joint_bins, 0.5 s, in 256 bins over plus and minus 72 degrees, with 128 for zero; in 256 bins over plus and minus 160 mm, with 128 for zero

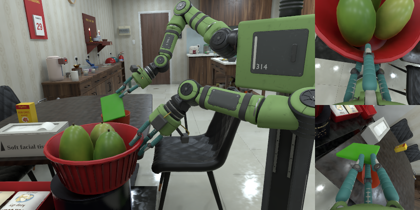R joints 25 127 -76 133 -22 -35 -116, 348 -559 240, 75 -40 -53, 34 -47 82, 19. L joints 61 -5 -81 82 -150 62 -95, 507 -231 153, 50 -50 -71, -21 -86 46, 29. Torso joints 734. Camera 870 274 454, -64 -72 -27, -74 67 -4

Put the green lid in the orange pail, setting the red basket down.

104 132 141 125 156 107 109 34 127 127 127 125 127 126 128 0 128
